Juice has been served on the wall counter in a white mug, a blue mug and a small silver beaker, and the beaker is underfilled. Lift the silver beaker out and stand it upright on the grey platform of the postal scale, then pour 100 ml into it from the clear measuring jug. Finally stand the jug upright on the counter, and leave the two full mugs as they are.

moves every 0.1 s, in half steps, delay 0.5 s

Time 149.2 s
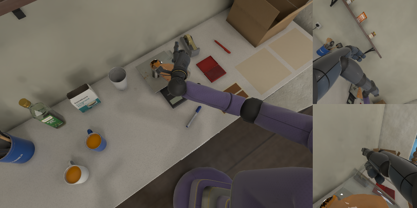C568 R521671374476570567564459566000t556580571i526517551m507517551e588658306 L475572196542490590590490457083t517511604i526408607m507408607e518633120

hold
hold
hold
R503494499498500499500
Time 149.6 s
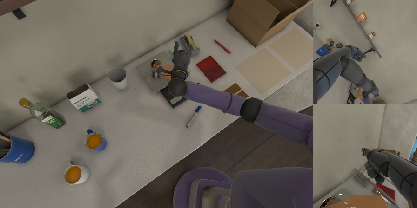C568 R521671374476570567564459566000t556580571i526517551m507517551e588658306 L475572196542490590590490457083t517511604i526408607m507408607e518633120

R503492499498500496500
R503490502495500492500
R502488504492500490500
R503486507489500487500
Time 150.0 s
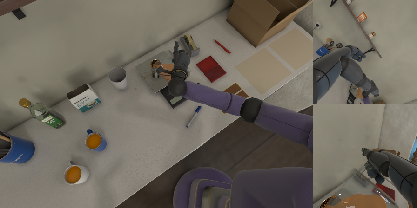C568 R521671374476570567564459566000t556580571i526517551m507517551e588658306 L475572196542490590590490457083t517511604i526408607m507408607e518633120

R503486507489500487500
R503490502494500491500
R503492499496500495500
hold
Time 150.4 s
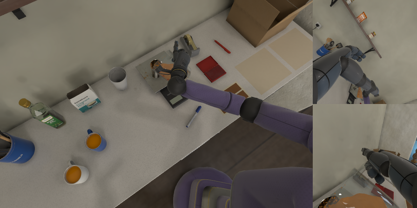C568 R521670375479573565562458567000t556580571i526517551m507517551e587657306 L475572196542490590590490457083t517511604i526408607m507408607e518633120

hold
hold
hold
hold
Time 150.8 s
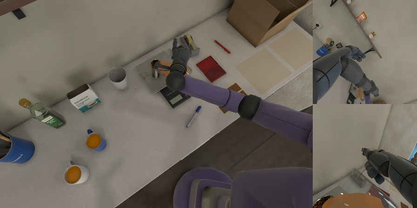C568 R521670376484578561559458569000t556580571i526517551m507517551e586656307 L475572196542490590590490457083t517511604i526408607m507408607e518633120

hold
hold
hold
hold
